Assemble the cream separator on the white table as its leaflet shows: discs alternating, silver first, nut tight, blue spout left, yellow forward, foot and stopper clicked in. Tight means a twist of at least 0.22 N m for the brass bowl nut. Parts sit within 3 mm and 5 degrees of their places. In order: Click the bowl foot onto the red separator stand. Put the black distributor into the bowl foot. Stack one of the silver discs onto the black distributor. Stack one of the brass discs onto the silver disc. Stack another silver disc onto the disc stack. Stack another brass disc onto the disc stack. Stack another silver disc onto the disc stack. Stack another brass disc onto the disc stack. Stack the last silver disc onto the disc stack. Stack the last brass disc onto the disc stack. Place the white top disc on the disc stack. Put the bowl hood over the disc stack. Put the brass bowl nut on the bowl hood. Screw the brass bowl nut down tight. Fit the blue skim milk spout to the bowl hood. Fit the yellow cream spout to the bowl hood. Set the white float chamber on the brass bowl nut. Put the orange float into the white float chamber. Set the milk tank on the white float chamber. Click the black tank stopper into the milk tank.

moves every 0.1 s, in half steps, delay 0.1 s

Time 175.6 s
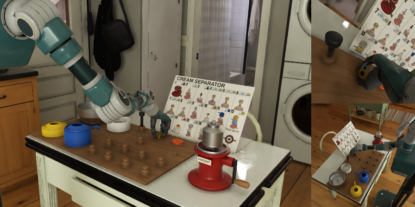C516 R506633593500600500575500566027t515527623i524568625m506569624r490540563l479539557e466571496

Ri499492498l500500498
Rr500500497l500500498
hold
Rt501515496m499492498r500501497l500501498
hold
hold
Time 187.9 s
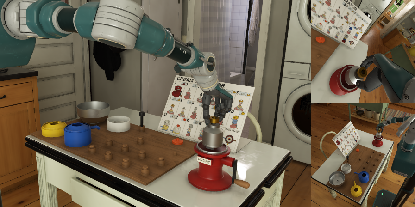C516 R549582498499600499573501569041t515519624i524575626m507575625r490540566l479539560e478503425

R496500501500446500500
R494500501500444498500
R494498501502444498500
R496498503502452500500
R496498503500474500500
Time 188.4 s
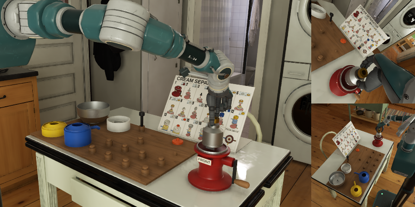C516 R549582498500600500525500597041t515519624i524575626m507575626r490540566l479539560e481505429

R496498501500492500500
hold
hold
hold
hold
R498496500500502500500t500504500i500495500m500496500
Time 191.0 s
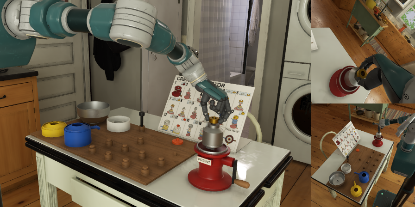C516 R550582500500600501594500467025t517527624i524566626m507568626r490541557l479541552e486504435

R495500493496604503500
R493502493496604503500e538508582
R491500494498604502500
R491500494498604502500
R491500494497604505500t497517495i499492497m499493498
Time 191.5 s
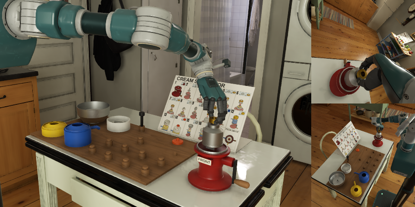C516 R551582499501600502526501404025t516526624i524565625m507568624r490542556l478542551e496507455

R489500496497602505500
R487500498498592502500
R487498498498572502500
R487498498500544502500
R488498500500518502500i498494499
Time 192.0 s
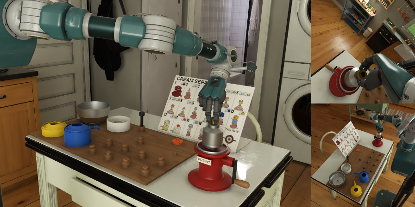C516 R552582498501600500449501414025t514525624i525564625m506567625r490542556l478542551e500512471

hold
hold
hold
R490498500500502502500t500509498i499497499m500497499
Rt500499500i500500499m500499500
R488498502500482502500i500501500m500501500
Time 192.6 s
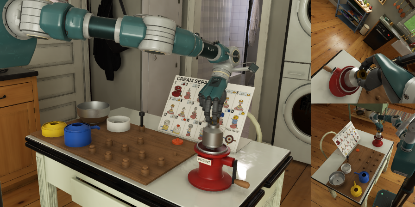C516 R551582498501600500444501417026t514525624i524564625m506567625r490542556l478542551e500512472

R490500502500456502500t500499500i500502500m500502500
R494500501500426502500t499499500i500502500m500503500e496486470
R496498501500406500500t499499500i500503500m500504500
R496498501500398500500t499495500i500508500m500505500r500500503l500499503
R496498499500396500500t500496500m500505500r500499504
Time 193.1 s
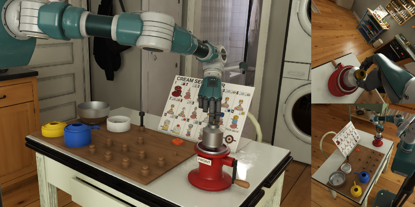C516 R551582498500600500491500400033t515521624i524568625m506570625r490542556l478542551e498510464

R498498498500396498500t500499500r500497504l501498506
R498498498500396498500i499502500r500499505
R496500499500396500500l500500503
R495500497502396500500r500500504l500500502
R495498497502396500500r500500502l500500502
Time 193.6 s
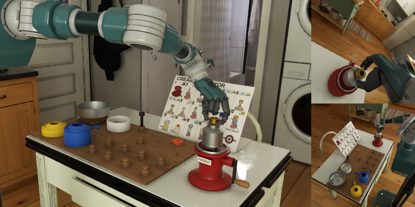C516 R550582498500600499579500438041t515519624i524575625m506575625r490541563l479540557e491506444

R496496499502396500500r500500502
R498496500502402500500
R496496499502408500500r500500501e468488459
R498496500504420499500
R500494500504438499500
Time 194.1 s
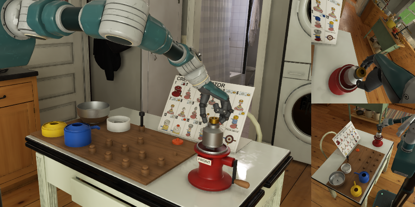C516 R549582498499600498596501528041t515519624i523575625m506575625r490541565l478540559e481502428

R500496500502448500500l500499501
R500498500502448500500
R500498500502448500500
R498498500502448498500
R496498501500448498500
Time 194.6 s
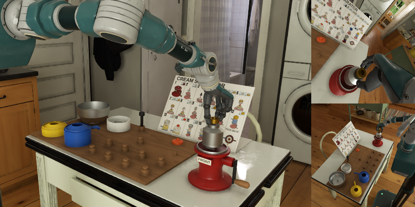C516 R550582498499600500568501574041t515519624i523575625m506575625r490540566l478539560e479501426

R496498501500448500500
R494498501500448500500
R496498503502448500500
R496498503502462500500
hold
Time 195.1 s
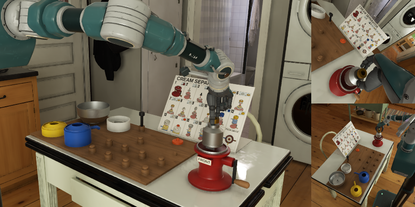C516 R549582498500600500525500597041t515519624i523575625m506575625r490540566l478539560e483503430

R496498499500496500500
hold
R496498499
hold
Rt500501500
R496496501500502500500t500505500i500494500m500494500
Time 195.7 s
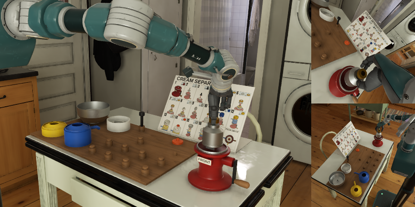C516 R549582498500600500518500598041t515519624i523575625m506575625r490540566l478539560e484504432

R496496501500504500500i500490500m500491500
R496498501500504500500t500504500i500496500m500496500
R498498498500504498500t500504500i500495500m500501500
R497498496500506500500i501500500
R496498499500510500500t500504500
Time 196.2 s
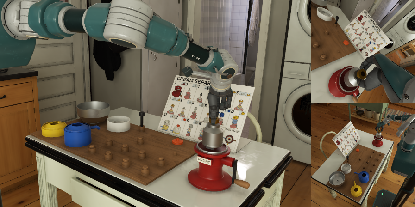C516 R550582499500600500520500598030t515524624i523568625m506570625r490540566l478539560e483503431

R496498499498522500500i500498499m500497499l501500499
R496498499498538500500t501507498i499495499m500495499r500500497l501501498
R496498499500548500500l501501497
R498498498500552498500t501508498i499494499m500495499r500500497e490480492
R498498498500552498500t501509498i498493499m500494499r500500497l501500497
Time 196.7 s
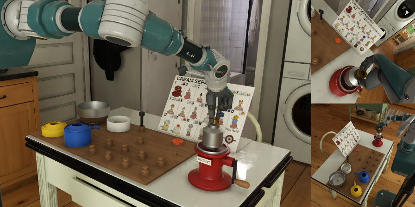C516 R549582498500600500546500589027t515527624i524568625m506571625r490540564l479539558e481502428

R497498496500550500500i498493498m500494498r500500497
R497498496500552500500t501511497i498492498m499493498l500500498
R497498496500552500500t501512497i499491498m499492498r500500497l500500498
R497498496500554500500t501514496i499490498m500492498l500500498
R497498496498556500500t501514496r500501497l500501498
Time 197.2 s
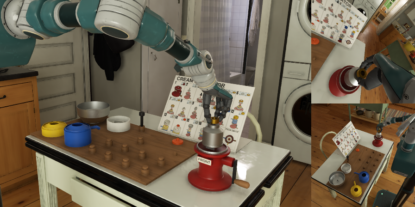C516 R549582499500600500582500558026t515528624i524568625m506570625r490540560l479540555e480498427

R499500494498568500500i498490497m500492497l500501498
R499500494498582500500
R499500494498594500500r499501499l500501499
R499500494498602500500
R499500494498604500500
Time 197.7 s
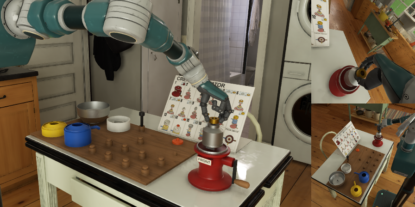C516 R550582499500600501600500493026t516527624i525567625m506569625r490541557l479541552e484501433

R497500494498604502500t499516495i498492498m500495498r500501499l500501499
R497500494498604502500
R495502495498604502500
R495500495498604502500e532524584
R493500495498604502500
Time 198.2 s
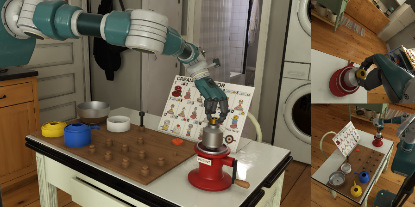C516 R551582499501600501551501414026t515526624i524566625m506568624r490542556l478542551e494510451

R493500495498602502500
R491500496499602504500
R491500496499590504500
R491500496501568504500
R489500498500542502500
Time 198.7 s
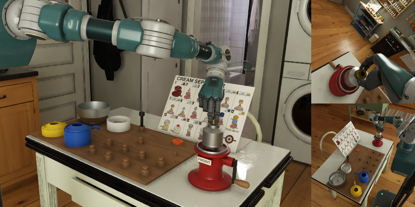C516 R551582499501600500462500408026t514526624i524565625m506568624r490542556l478542551e499515469

R489500498500518502500
R491500498500504502500
hold
Rt502517496i499495499m500497500r500501500
R491500498500502502500t501508499i499498500m500498500
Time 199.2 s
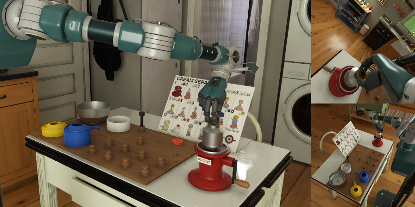C516 R551582498501600500445500417026t514525624i524565625m506567624r490542556l478542551e499516472

R491498498500504502500t500499500i500501500m500500499r500499500
R492500500500490502500m500501500r500499500
R492500501500466502500t500499500i500502500m500503500
R494500501500438500500i500503500m500503500e497484472
R496498501502414500500t499499500i500504500m500504500
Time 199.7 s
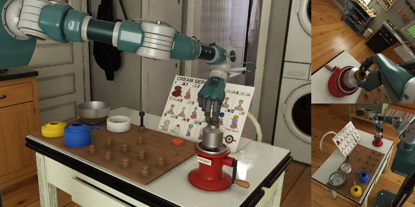C516 R551582498500600500453500412031t514521624i524566625m506568624r490542556l478542551e499516471

R496496499500400500500t499498499i500504500
R496498499500396500500
R496500501500396500500
R496498501500396500500t500499500i500503500m500501500r500499502l500499502
R498498498502396500500t501500501m500502501r500499503l500499503
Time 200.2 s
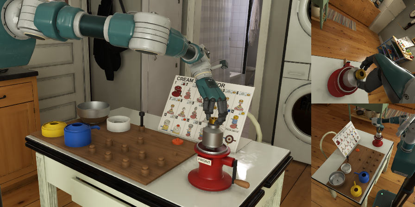C516 R550582498500600500550500414037t514519623i524571625m506572624r490542556l478542551e495511454

R498498498502396500500i500503500m500502501r500499507l501498506
R495496497502396498500m500502501r500499506l501499503
R496496499502396498500t501500500
R496496499502400500500r500499503l500500502
R496498501502406502500r500500502
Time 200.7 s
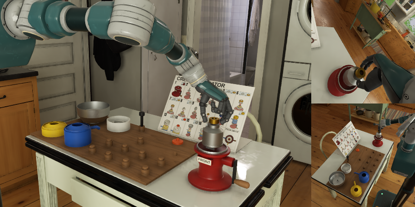C516 R550582498500600499599500485040t515519624i524574625m506575625r490540563l479540556e485502434

R498496500502416500500r500500502
R500494500502432498500l500500502
R500494500502446500500
R500496502502452500500
R500498500502452500500l501499501
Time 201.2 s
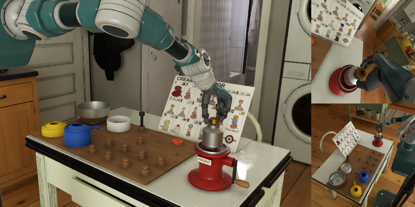C516 R549582498500600499583501555041t515519624i524575625m506575625r490540566l478540559e480497427

R498498500502452500500
R498498500500452500500
R496498503500450500500
R494498503502448500500
R494498501502448500500
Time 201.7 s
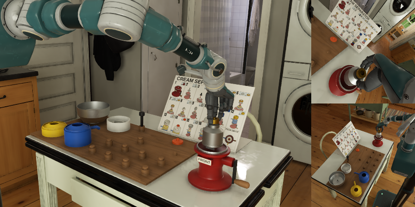C516 R550582498500600500547501588041t515519624i524575625m506575625r490540566l479539560e481499429

R496498501500450500500
R496496501500466498500
R496496503500486500500
hold
R496498499
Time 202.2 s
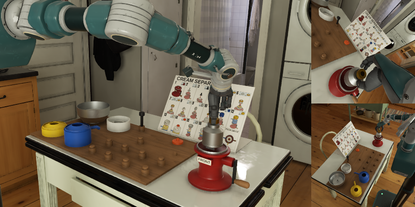C516 R550582499500600500518500598041t515519624i524575625m506575625r490540566l479539560e484502432

hold
hold
R498498500500502498500t500501500m500499500
Rt500505500i500494500m500495500
R496498501500504500500i500491500
R496498501500506500500i500496500m500495500
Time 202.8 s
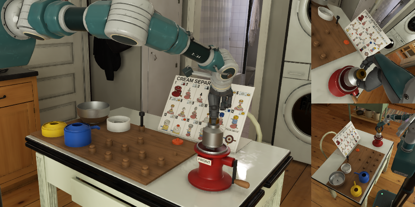C516 R550582498500600500519500598035t515521624i524572625m506572625r490540566l479539560e484502432

R496498499500508500500t500504500i500496500m500495500
R496498499500512500500t500504500i500502500
R495500497500526500500t500504500m500501500
R497500496500542500500t500503499i499498500m500498499
R498498498500548500500t501509498i499494499m500493498r500501498l500500498
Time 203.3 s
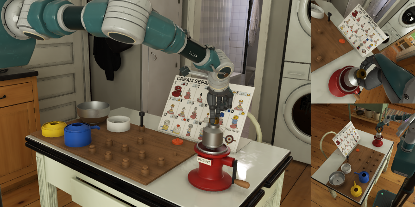C516 R550582498500600500536500593030t515526625i524570625m506571626r490540566l479539560e483501430

R496496499500548500500t501515496i499490498m500488496r500500497
R496498499500548500500t502516496m499488496l501500497
R496498499500550500500i498490498m499488496r500500497
R496496499500550500500r500500497l501500497
R496498499500550500500
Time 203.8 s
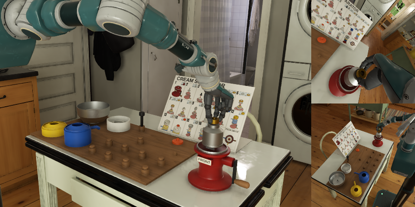C516 R549582499499600500573500568026t515528624i524568625m506569625r490540562l479539556e480496428

R495498497498550500500t502516495r500500497l500500498
R495500497498552500500t501516495l500500498e504518501
R497500496498568500500
R497500494500588500500i499490497r499501498l500501498
R499502494500600500500
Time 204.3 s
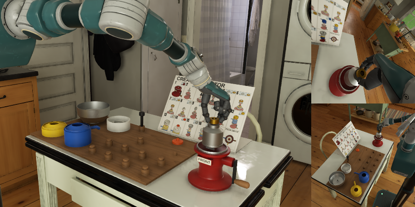C516 R550582499499600500596501528025t516528624i524568626m505568625r491540559l479539553e481498429

R499502496498604500500
R497502496498604500500r500501499l500501499
R497502496498602500500t499517495m501492497
R497502496498602502500
R495502497498602502500i498493498r500501499l500501499
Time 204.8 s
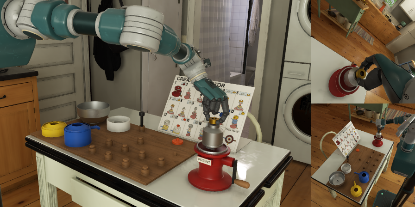C516 R550582499501600501572500431025t516526624i524566625m506566625r490541557l478541552e491507443

R495502497498602502500e527532578
R495500497500604502500
R493500497500604502500
R493502497500602502500
R493502497498586502500e508516562
